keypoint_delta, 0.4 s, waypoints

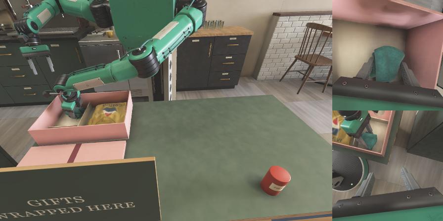R -647 324 782, 15 93 -34, -87 -3 -49, 65. L -498 511 675, -26 92 30, 3 -31 95, 64. Base. Camera 541, -1 61 79, 100 2 0

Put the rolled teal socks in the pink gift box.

R500500500500500500500500500 L505484495499499504499502494 B500500500
